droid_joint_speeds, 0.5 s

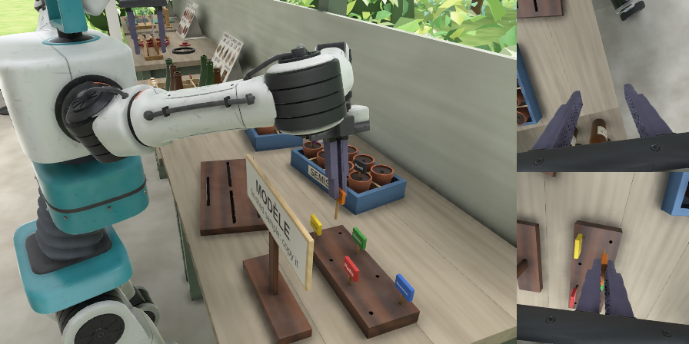R joints 116 55 -115 103 -84 95 -33, 441 -351 138, -5 -22 -97, 97 -23 0, 7. L joints 142 69 -105 108 -61 115 -68, 340 351 323, 0 0 -100, -93 37 0, 65. Torso joints 370. Base. Camera -71 -824 563, 49 73 -49, 82 -57 -2

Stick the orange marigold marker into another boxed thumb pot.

[-0.19, -0.73, 0.14, -0.80, 0.12, 0.03, -0.18, 1.00, 0.00, 0.00, 0.00, 0.00, 0.00, 0.00, 0.00, 0.49, 0.000, 0.000, 0.000, 0.000]
